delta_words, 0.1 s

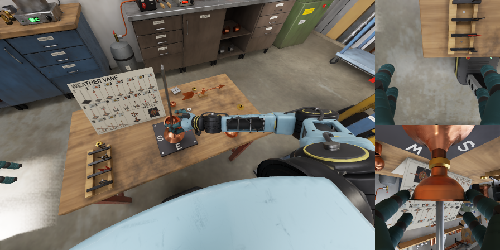R -68 523 359, -77 50 40, -46 0 -89, 73, tips 18 -44 131, 19 46 131, -19 45 131, -19 -45 131. L -522 343 49, 0 100 0, 94 0 34, 112, tips 19 66 131, 19 -66 131, -19 -66 131, -19 66 131. Base. Camera 673, 0 84 54, 100 0 0

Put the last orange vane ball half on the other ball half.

R right 49 up 9 near 11 tipnear 1 tipright 2 close 13t500512500i500503500m500489500r500511500 L right 1 up 1 tipaway 0 B500500500
